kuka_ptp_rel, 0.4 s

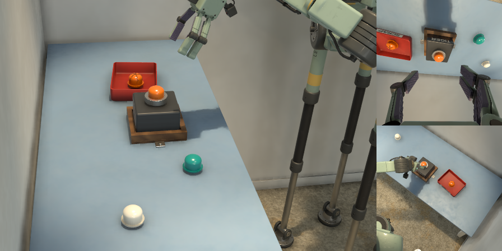R joints -57 107 58 125 85 90 120, 662 -89 231, 50 -10 -86, 23 97 2, 90. Torso joints 555. Base. Camera 1318 906 768, -48 -69 -54, -84 55 4

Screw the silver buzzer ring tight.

PTP_REL {A1 -0.30, A2 0.06, A3 -0.34, A4 0.61, A5 0.36, A6 -0.08, A7 -0.27}
